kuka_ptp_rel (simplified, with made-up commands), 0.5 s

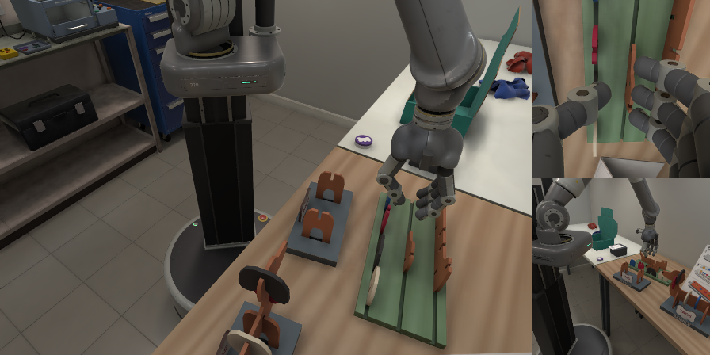R joints -42 36 2 107 -8 35 -28, 450 393 1009, 5 10 -99, 47 87 11, 20, tips 0 -23 176, 30 20 178, 0 20 178, -30 20 178. Torso joints 902. Base. Camera 866 41 1465, -74 10 -66, 13 99 1

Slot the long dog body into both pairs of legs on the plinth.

PTP_REL {A1 -3.64, A2 9.66, A3 -1.15, A4 -16.87, A5 -2.73, A6 8.74, A7 2.22}
